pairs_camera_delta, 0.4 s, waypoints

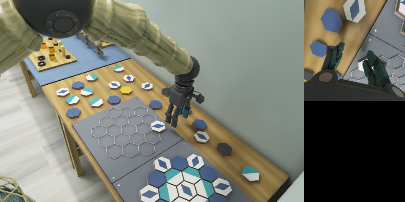R 102 65 901, -7 77 64, -67 44 -60, 64. Base. Camera 1488, 6 -77 -64

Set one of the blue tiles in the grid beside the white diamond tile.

position x=+95 y=+1 z=+23 rotation rx=-1.0 ry=+18.0 rz=+14.1
